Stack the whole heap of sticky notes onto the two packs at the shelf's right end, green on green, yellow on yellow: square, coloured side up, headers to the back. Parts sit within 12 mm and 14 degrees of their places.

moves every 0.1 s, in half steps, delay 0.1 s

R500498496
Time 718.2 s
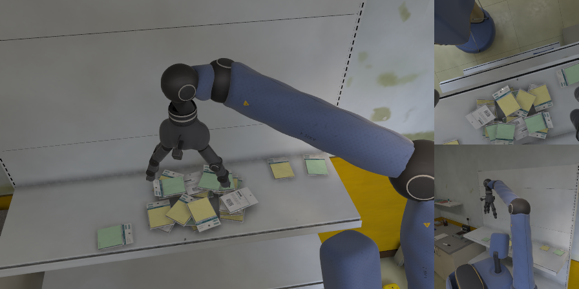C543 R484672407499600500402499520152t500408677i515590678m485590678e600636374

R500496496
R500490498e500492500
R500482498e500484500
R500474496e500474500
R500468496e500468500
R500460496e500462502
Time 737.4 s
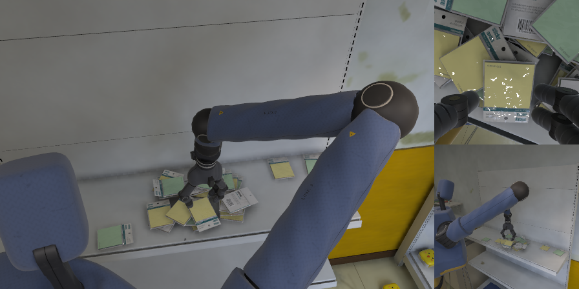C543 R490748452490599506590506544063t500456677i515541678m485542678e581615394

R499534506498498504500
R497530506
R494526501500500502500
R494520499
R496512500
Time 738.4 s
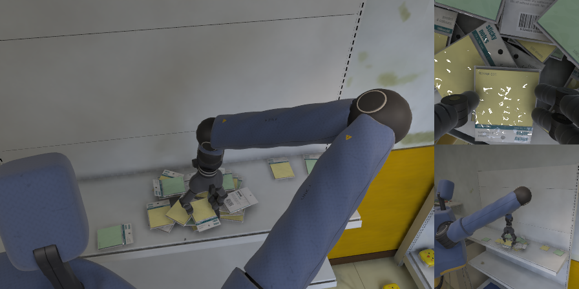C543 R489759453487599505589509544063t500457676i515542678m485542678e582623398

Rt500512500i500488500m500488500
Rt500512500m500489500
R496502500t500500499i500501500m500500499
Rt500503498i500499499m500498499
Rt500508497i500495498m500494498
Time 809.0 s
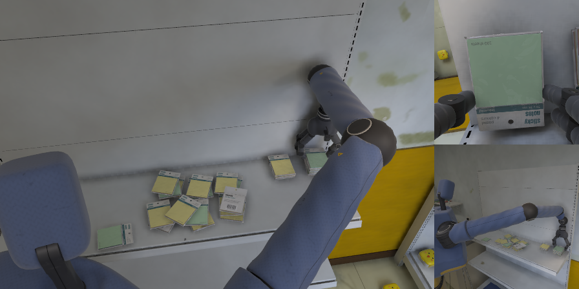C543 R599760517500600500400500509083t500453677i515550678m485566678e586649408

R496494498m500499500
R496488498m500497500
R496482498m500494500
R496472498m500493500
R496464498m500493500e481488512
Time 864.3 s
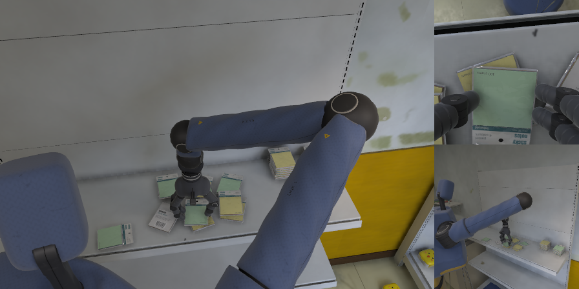C543 R483763450501600500400501500063t500457677i515542678m485542678e573634412

Rt500512500m500488500
R496504500t500503499i500499500m500498499
Rt500506498i500497499m500496499
Rt500508498i500496499m500496499
Rm500495499
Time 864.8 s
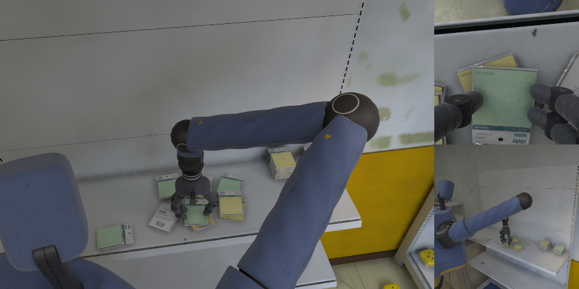C543 R483763450500600500400500500052t500461677i515536678m485536678e574634411

Rt500509498i500495499m500494499
Rt500510498i500494499
hold
Rt500512498i500493499m500492499
R498502498
R498498498
R496494498
R496488498
R496476498
R500468500
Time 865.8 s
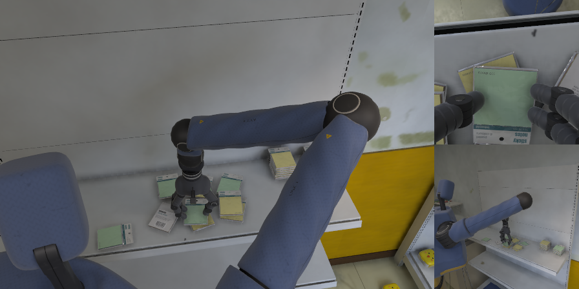C543 R483762450500600500400500500052t500462677i515537678m485537678e574633411

R519468506
R545470513
R568470519e545486456
R582470525500498500500
R592472528
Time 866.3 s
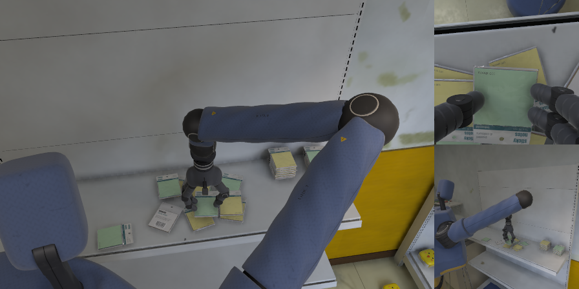C543 R495754454500600500400500500052t500462677i515537678m485537678e580629404

R602474529500498498500
R607474533e552496445
R611476536500498498500e546494446
R615478536e541498450
R619478538e539502454
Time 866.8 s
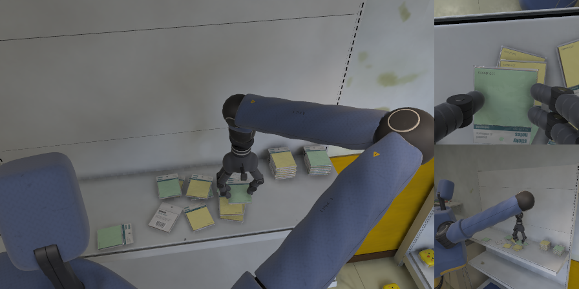C543 R524748462500600500400500498052t500462677i515537678m485537678e594627389

R619480538500498498500e534504461
R618484540e527504469
R616486542e520506478
R614488544502498498500e516508484
R612492548e509508495
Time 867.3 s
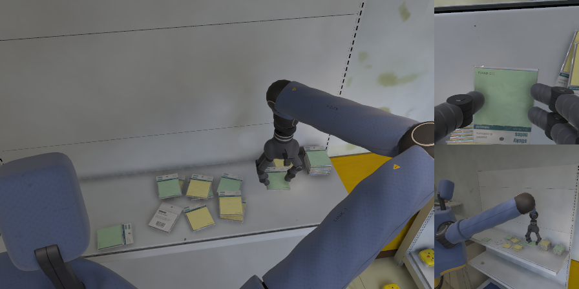C543 R557744473499600499400499497052t500462677i515537678m485537678e602628379

R605494551e499510508
R597498554
R588502559500498498500
R575506568
R563508575502498496500e466520559
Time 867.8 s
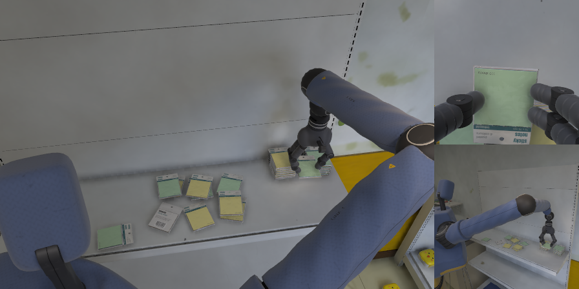C543 R585744487498600499400498495052t500462677i515537678m485537678e602630381

R549512573e459522564
R537514572e457530568
R526516563e459534564
R517514552502498498500
R507512529
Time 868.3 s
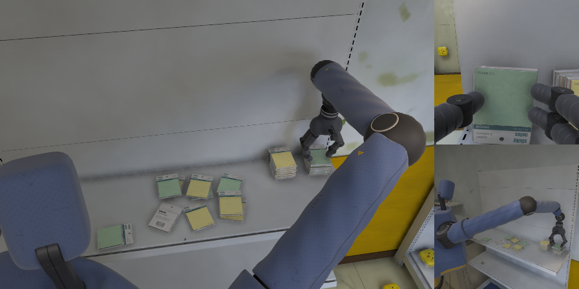C543 R597748505499600499400499494052t500462677i515537678m485537678e593636396

R499512508
R494508497
R494504497
hold
hold
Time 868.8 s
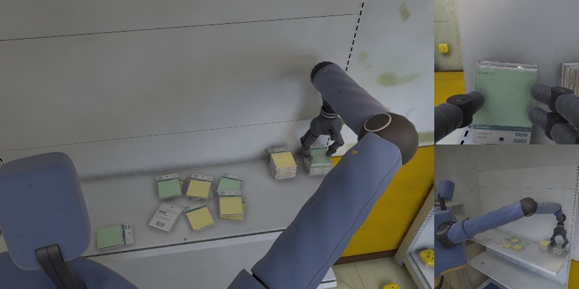C543 R598751508500600500400500493052t500462677i515537678m485537678e591638399

Rt500509498i500493499m500493499
R494498499t500503498i500498499m500498499
R496494498t500497500i500503500m500503500
R496490498t500494500i500505500m500505500
R496480498i500506500m500506500
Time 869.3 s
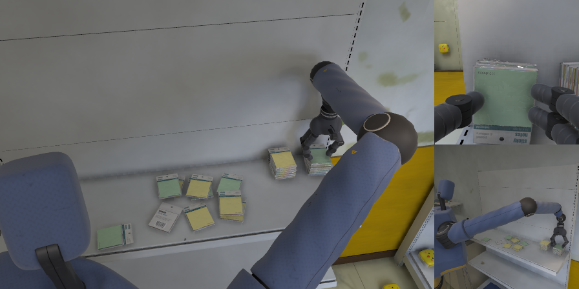C543 R598751508500600500400500493054t500461676i515538678m485538678e591638399

R494474497i500503500m500503500
R494466497
R492464495
R475468487
R455480473
